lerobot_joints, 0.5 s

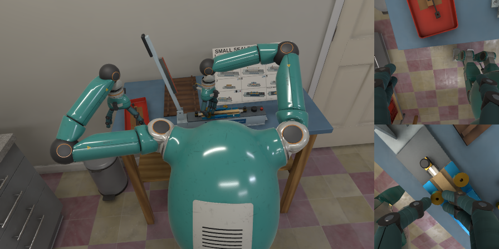R joints 152 38 -90 106 123 -76 123, 356 67 99, -2 1 -100, 88 -47 -2, 17, tips 0 -17 144, 12 17 146, -12 17 146. L joints 126 147 -54 136 -45 115 -60, 184 403 173, 0 0 -100, 0 -100 0, 126, tips 0 75 145, 12 -74 147, -12 -74 147. Torso joints 352. Base. Camera -548 11 826, 74 13 -66, 11 -99 -8
{"right_j1.pos": 152.2, "right_j2.pos": 37.6, "right_j3.pos": -90.4, "right_j4.pos": 106.3, "right_j5.pos": 123.5, "right_j6.pos": -76.1, "right_j7.pos": 122.8, "right_grip.pos": 13, "right_thumb_x.pos": 0.0, "right_thumb_y.pos": -17.1, "right_thumb_z.pos": 144.4, "right_index_x.pos": 11.5, "right_index_y.pos": 16.5, "right_index_z.pos": 145.9, "right_middle_x.pos": -11.5, "right_middle_y.pos": 17.0, "right_middle_z.pos": 146.2, "left_j1.pos": 126.4, "left_j2.pos": 146.7, "left_j3.pos": -54.1, "left_j4.pos": 136.4, "left_j5.pos": -44.7, "left_j6.pos": 115.2, "left_j7.pos": -60.4, "left_grip.pos": 100, "left_thumb_x.pos": 0.0, "left_thumb_y.pos": 75.1, "left_thumb_z.pos": 145.5, "left_index_x.pos": 11.5, "left_index_y.pos": -74.0, "left_index_z.pos": 146.6, "left_middle_x.pos": -11.5, "left_middle_y.pos": -74.0, "left_middle_z.pos": 146.6, "t1.pos": 352.4, "forward.pos": 0.0, "left.pos": 0.0, "turn_left.pos": 0.0}

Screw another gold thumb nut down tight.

{"right_j1.pos": 143.2, "right_j2.pos": 36.9, "right_j3.pos": -79.4, "right_j4.pos": 106.3, "right_j5.pos": 116.4, "right_j6.pos": -84.9, "right_j7.pos": 60.3, "right_grip.pos": 13, "right_thumb_x.pos": 0.0, "right_thumb_y.pos": -15.6, "right_thumb_z.pos": 144.3, "right_index_x.pos": 11.5, "right_index_y.pos": 15.6, "right_index_z.pos": 145.3, "right_middle_x.pos": -11.5, "right_middle_y.pos": 15.8, "right_middle_z.pos": 145.6, "left_j1.pos": 126.5, "left_j2.pos": 146.7, "left_j3.pos": -53.8, "left_j4.pos": 136.2, "left_j5.pos": -44.5, "left_j6.pos": 115.4, "left_j7.pos": -60.4, "left_grip.pos": 100, "left_thumb_x.pos": 0.0, "left_thumb_y.pos": 75.1, "left_thumb_z.pos": 145.5, "left_index_x.pos": 11.5, "left_index_y.pos": -74.0, "left_index_z.pos": 146.6, "left_middle_x.pos": -11.5, "left_middle_y.pos": -74.0, "left_middle_z.pos": 146.6, "t1.pos": 351.2, "forward.pos": 0.0, "left.pos": 0.1, "turn_left.pos": 0.0}
